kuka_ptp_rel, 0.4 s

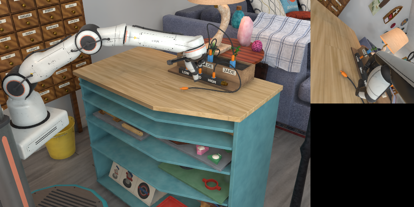R joints 64 56 47 -100 -88 95, 565 -591 78, 32 -9 -94, 84 48 24, 12, tips 24 43 155, 25 91 157, 9 62 105, -14 57 94, -30 55 85. Torso joints 466. Camera -820 -1060 738, 78 39 -48, 42 -91 -5

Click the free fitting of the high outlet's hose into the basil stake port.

PTP_REL {A1 -1.08, A2 3.06, A3 -6.29, A4 -5.15, A5 -3.89, A6 20.40}
GRIP(12.1)
